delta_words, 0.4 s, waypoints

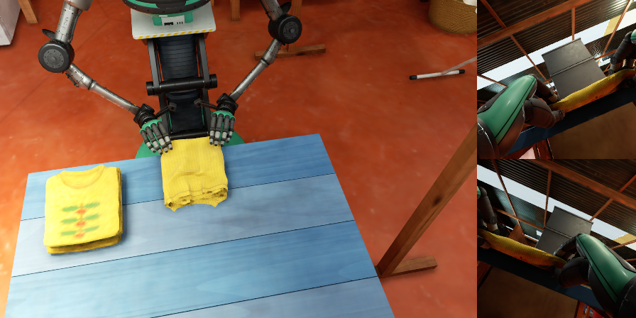R -213 975 798, 48 30 -82, 4 -95 -32, 4, tips 17 41 122, 21 61 125, 4 60 125, -12 56 122, -28 58 109. L -73 973 826, -16 30 -94, -5 95 31, 3, tips 15 -35 125, 20 -53 126, 5 -53 127, -13 -48 122, -28 -49 109. Base. Camera 988, 1 79 61, 100 -1 0

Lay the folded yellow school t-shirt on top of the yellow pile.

R up 10 tipaway 2 close 4t501512495i499490497m500494498r500499500l500499500 L up 10 tipaway 2 close 3t502475490i499513495m500509495r500501500l500500500 B500500500
